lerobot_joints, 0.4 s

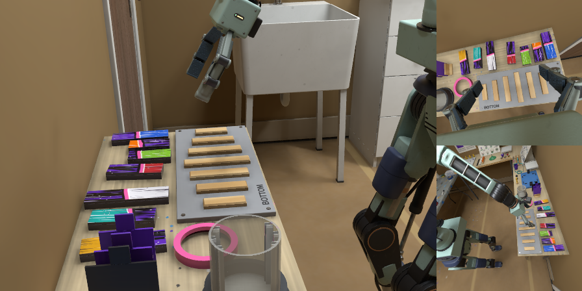R joints -58 48 -62 114 -96 -31 -54, 603 82 180, 50 -1 -87, -2 -100 0, 138. Torso joints 429. Base. Camera 710 965 457, -15 -90 -41, -98 18 -4
{"j1.pos": -58.3, "j2.pos": 47.8, "j3.pos": -62.0, "j4.pos": 114.1, "j5.pos": -95.9, "j6.pos": -31.2, "j7.pos": -54.2, "grip.pos": 100, "t1.pos": 429.3, "forward.pos": 0.0, "left.pos": 0.0, "turn_left.pos": 0.0}

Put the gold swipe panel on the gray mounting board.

{"j1.pos": -58.3, "j2.pos": 47.8, "j3.pos": -62.0, "j4.pos": 114.0, "j5.pos": -96.0, "j6.pos": -31.2, "j7.pos": -54.0, "grip.pos": 100, "t1.pos": 429.3, "forward.pos": 3.3, "left.pos": 7.8, "turn_left.pos": 0.0}
